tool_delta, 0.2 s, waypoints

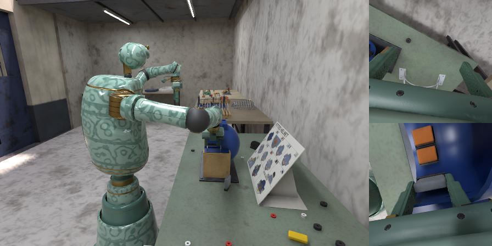R 144 422 1063, 4 95 31, 99 0 -11, 51. L -62 212 1443, 0 100 0, -15 0 99, 110. Base. Camera 1327, 0 26 97, 100 2 0

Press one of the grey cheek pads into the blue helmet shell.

R500499500500500500510 L500500500 B500500500
